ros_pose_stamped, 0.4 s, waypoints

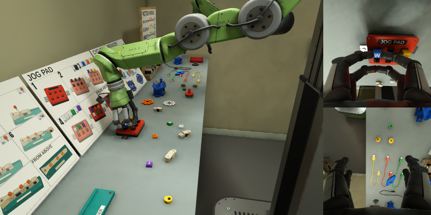R 376 -513 206, 0 0 -100, 99 12 0, 126, tips 18 -74 147, 18 74 147, -18 74 147, -18 -74 147. L 575 140 34, -26 -1 -97, 1 -100 0, 12, tips 18 14 131, 18 -14 131, -18 -6 130, -18 5 130. Base. Camera 300 885 445, 19 -90 -40, -98 -20 -1
right_pose: {position: {x: 0.3758, y: -0.5133, z: 0.2057}, orientation: {x: -0.664, y: -0.748, z: 0.000, w: 0.001}}
right_gripper: {position: 0.1261}
right_thumb: {thumb_x: 0.0184, thumb_y: -0.0738, thumb_z: 0.1467}
right_index: {index_x: 0.0184, index_y: 0.0737, index_z: 0.1467}
right_middle: {middle_x: -0.0184, middle_y: 0.0737, middle_z: 0.1467}
right_ring: {ring_x: -0.0184, ring_y: -0.0737, ring_z: 0.1467}
left_pose: {position: {x: 0.5746, y: 0.1404, z: 0.0339}, orientation: {x: 0.991, y: 0.006, z: -0.130, w: 0.002}}
left_gripper: {position: 0.0121}
left_thumb: {thumb_x: 0.0180, thumb_y: 0.0136, thumb_z: 0.1309}
left_index: {index_x: 0.0184, index_y: -0.0144, index_z: 0.1306}
left_middle: {middle_x: -0.0184, middle_y: -0.0059, middle_z: 0.1301}
left_ring: {ring_x: -0.0184, ring_y: 0.0055, ring_z: 0.1302}
base: {forward: 0.0000, left: 0.0000, turn_left: 0.000}

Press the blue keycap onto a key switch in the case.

right_pose: {position: {x: 0.3761, y: -0.5130, z: 0.2061}, orientation: {x: -0.660, y: -0.751, z: -0.003, w: 0.000}}
right_index: {index_x: 0.0184, index_y: 0.0736, index_z: 0.1467}
right_middle: {middle_x: -0.0184, middle_y: 0.0736, middle_z: 0.1467}
left_pose: {position: {x: 0.5726, y: 0.1400, z: 0.0259}, orientation: {x: 0.991, y: 0.006, z: -0.132, w: 0.002}}
left_gripper: {position: 0.0000}
left_thumb: {thumb_x: 0.0189, thumb_y: 0.0047, thumb_z: 0.1255}
left_index: {index_x: 0.0194, index_y: -0.0004, index_z: 0.1218}
left_middle: {middle_x: -0.0184, middle_y: 0.0070, middle_z: 0.1221}
left_ring: {ring_x: -0.0184, ring_y: -0.0074, ring_z: 0.1222}
base: {forward: 0.0000, left: 0.0003, turn_left: 0.000}
